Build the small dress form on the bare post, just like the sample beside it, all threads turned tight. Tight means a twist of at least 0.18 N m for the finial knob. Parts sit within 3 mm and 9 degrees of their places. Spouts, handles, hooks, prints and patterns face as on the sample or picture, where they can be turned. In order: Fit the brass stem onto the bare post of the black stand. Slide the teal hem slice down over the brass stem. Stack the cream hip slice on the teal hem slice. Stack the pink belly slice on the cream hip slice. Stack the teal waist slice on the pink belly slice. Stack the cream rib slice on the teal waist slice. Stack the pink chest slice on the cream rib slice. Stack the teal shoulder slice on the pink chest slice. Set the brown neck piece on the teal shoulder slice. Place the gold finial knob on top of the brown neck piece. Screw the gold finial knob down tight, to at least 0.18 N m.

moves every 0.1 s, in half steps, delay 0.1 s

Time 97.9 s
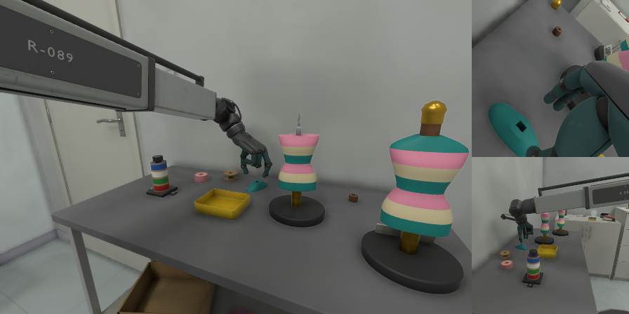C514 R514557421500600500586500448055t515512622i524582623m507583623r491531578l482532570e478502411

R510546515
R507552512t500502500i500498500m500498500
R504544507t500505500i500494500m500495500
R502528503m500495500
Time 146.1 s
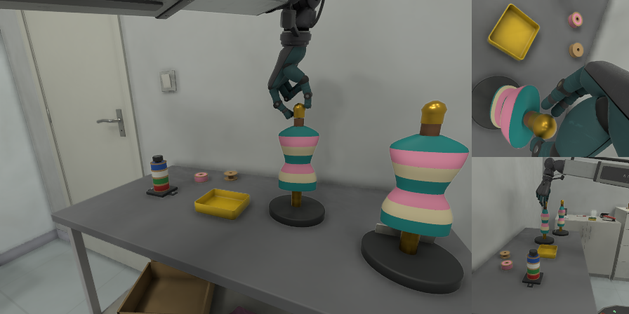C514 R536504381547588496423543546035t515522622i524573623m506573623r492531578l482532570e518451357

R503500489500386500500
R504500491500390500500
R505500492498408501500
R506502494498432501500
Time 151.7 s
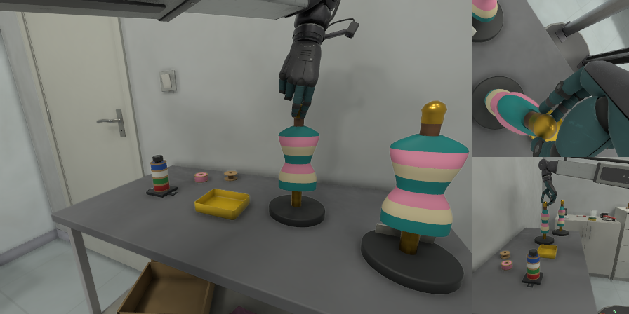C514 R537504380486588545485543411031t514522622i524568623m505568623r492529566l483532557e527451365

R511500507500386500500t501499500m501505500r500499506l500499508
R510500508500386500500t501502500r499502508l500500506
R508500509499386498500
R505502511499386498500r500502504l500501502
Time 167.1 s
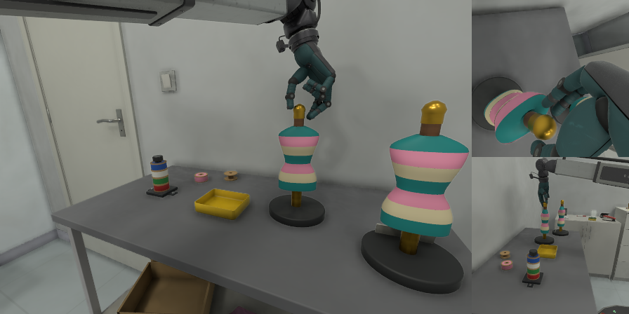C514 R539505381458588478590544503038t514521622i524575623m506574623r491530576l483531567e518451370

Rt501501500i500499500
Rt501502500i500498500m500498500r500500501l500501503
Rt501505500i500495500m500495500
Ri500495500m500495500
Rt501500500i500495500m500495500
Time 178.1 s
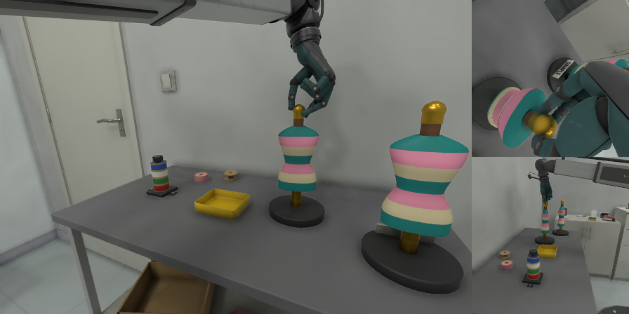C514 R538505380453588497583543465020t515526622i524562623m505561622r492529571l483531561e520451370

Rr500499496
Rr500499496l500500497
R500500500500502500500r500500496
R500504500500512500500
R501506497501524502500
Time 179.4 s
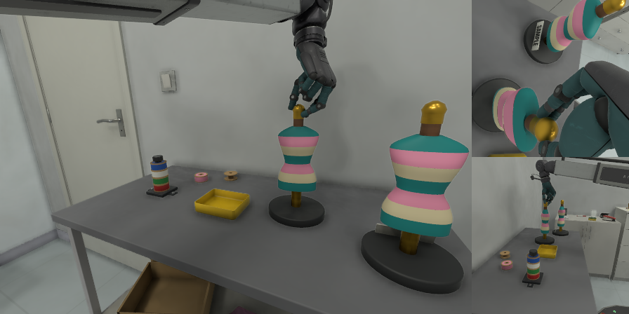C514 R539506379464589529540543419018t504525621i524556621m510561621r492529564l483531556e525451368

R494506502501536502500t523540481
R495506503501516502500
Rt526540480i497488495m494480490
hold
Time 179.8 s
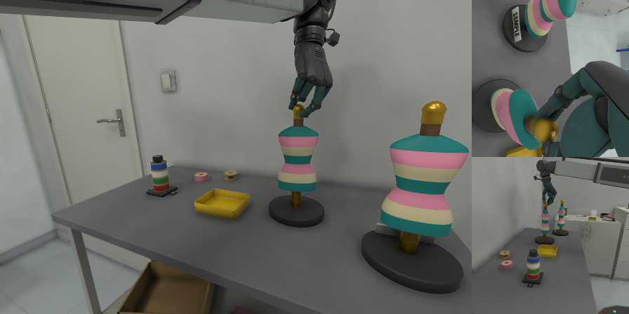C514 R538505379471589536522542412018t502526621i524557621m511561621r492529564l483531556e525451367

hold
R500508504501490502500t517526492i498492498m496486494r500500499
R502506506501478502500t503504500i500498500m500498500r500500499
R502506506499470503500t499500500i500500499m501501500r499500500l499500500
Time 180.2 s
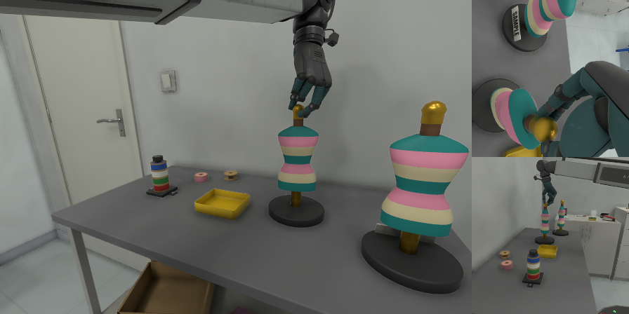C514 R538506379469589534527542414018t503525621i524558622m509560621r492529564l483531556e525451368

R502504506499466503500t499500500i500500499m501502500r499500500l499500500
R500502507501468502500t500501499i500502500m501502500r500500499l501500500
R499494506501472502500t500501499m501502500r501500500l501500500
R499476503500482500500t500498499i500504500m502505500
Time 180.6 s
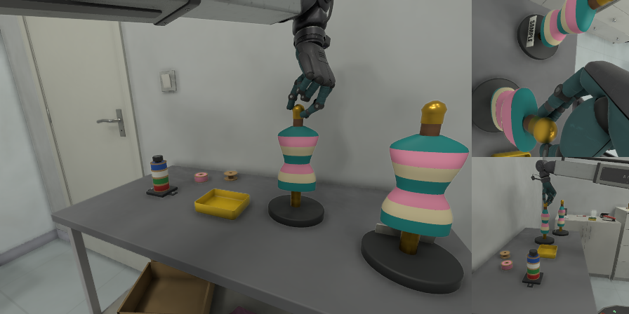C514 R538505379461588526545543421023t503523621i524560622m510562622r492529564l483531556e524451369

R499458498500490500500t505496500i500510500m500510500r500501506l500500506
R490446480500486500500t508495501i499516500m498513500r499501506l500499507
R480444461500476500500t509494501i500519500m496513501l500500507
R471456443500468500500t507493501i499514501m497511501r499500506l500500506
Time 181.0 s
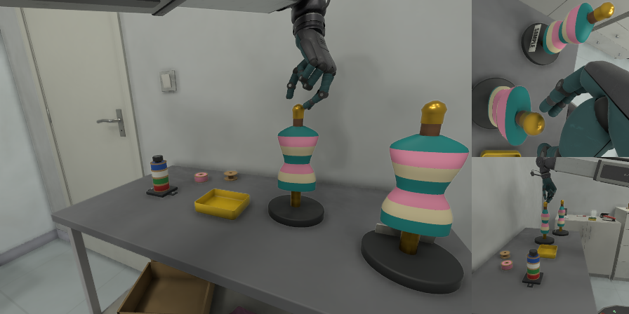C514 R537496377459588521554543427040t509519621i524574622m510574622r492530570l483530561e521442365

R467470433500464500500t504492501i500510501m498509501r500500505l499502508
R465478430500462500500i500504500m499506500r500500504
R467480433498464501500t501497500i500501500m499503500r500501503
R475484445498472501500i500499500l500501502
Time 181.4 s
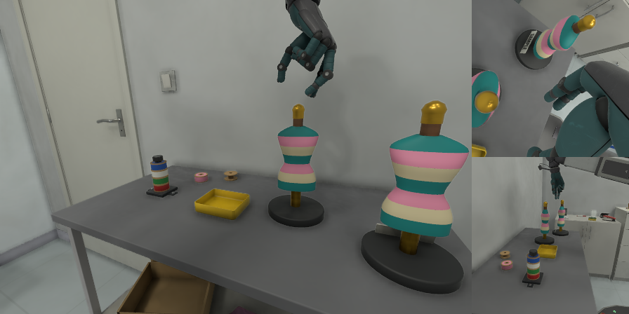C514 R530490362455589511571543444059t514511622i524586623m507585623r492530576l482532569e512438351

R483488461498480501500
R490494480500488500500r500501501l501500501
hold
hold
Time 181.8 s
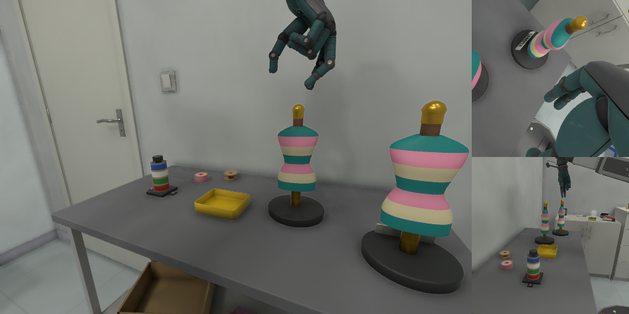C514 R526488355454588505577543453059t514511622i524585623m506585623r492531578l482532570e508437346

hold
hold
hold
hold
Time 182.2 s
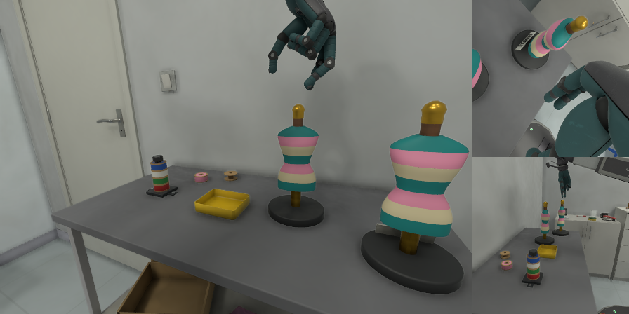C514 R526488355454588505577543453059t514511622i524585623m506585623r492531578l482532570e508437346

hold
hold
hold
hold
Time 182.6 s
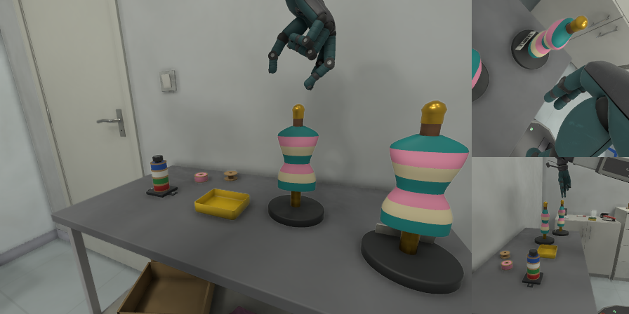C514 R526488355454588505577543453059t514511622i524585623m506585623r492531578l482532570e508437346

hold
hold
hold
hold
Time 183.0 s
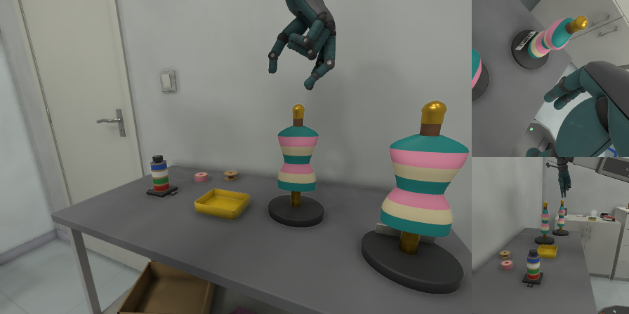C514 R526488355454588505577543453059t514511622i524585623m506585623r492531578l482532570e508437346

done
